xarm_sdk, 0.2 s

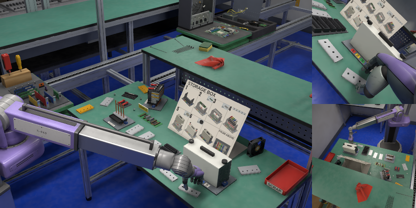R 405 -724 45, 1 0 -100, 100 -5 1, 39, tips 16 20 122, 21 75 123, 4 74 123, -12 76 120, -28 77 107. Base. Camera -650 -1228 1165, 72 47 -52, 55 -84 0
arm.set_servo_cartesian([404.8, -724.1, 45.4, 179.3, -0.3, 87.2])
arm.set_gripper_position(359)
arm.move_thumb(15.5, 20.2, 122.0)
arm.move_index(21.2, 74.9, 123.4)
arm.move_middle(4.1, 74.3, 122.7)
arm.move_ring(-12.2, 75.8, 119.9)
arm.move_little(-27.8, 76.6, 107.4)
base.move(0.0, 0.0, 0.0)

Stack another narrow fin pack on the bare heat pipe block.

arm.set_servo_cartesian([404.5, -724.1, 33.9, 179.2, 0.1, 88.0])
arm.set_gripper_position(361)
arm.move_thumb(15.3, 19.5, 122.0)
arm.move_index(21.2, 74.1, 123.4)
arm.move_middle(4.2, 74.3, 122.7)
arm.move_ring(-12.2, 76.1, 119.9)
arm.move_little(-27.9, 77.1, 107.3)
